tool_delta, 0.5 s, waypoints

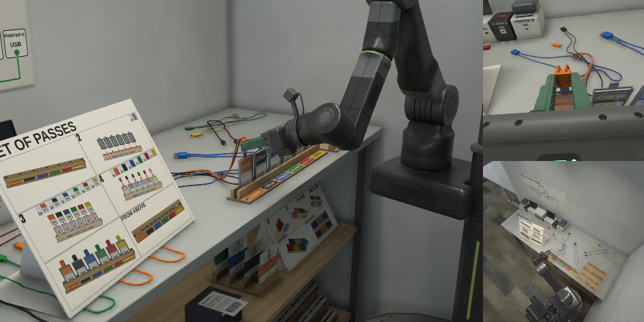R 17 380 1313, -81 35 48, 51 0 86, 20. Base. Camera 1413, 0 31 95, 100 0 0

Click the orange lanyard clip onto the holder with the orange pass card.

R485500505500501500480
